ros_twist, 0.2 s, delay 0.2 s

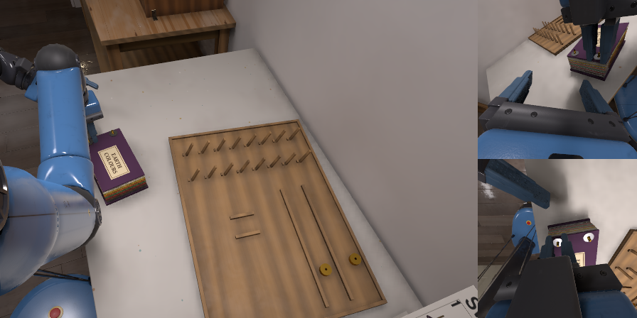R 417 115 73, 0 -1 -100, 86 -50 0, 18. L 494 191 83, 26 -89 -37, -87 -5 -49, 94. Base. Camera 92 -386 758, 56 19 -81, 46 -88 11

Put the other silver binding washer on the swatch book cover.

right_twist: {linear: {x: -0.009, y: 0.006, z: 0.001}, angular: {x: 0.00, y: 0.00, z: 0.00}}
right_gripper: {position: 0.000}
left_twist: {linear: {x: 0.000, y: 0.000, z: 0.000}, angular: {x: 0.00, y: 0.00, z: 0.00}}
left_gripper: {position: 0.094}
cmd_vel: {linear: {x: 0.000, y: 0.000}, angular: {z: 0.00}}
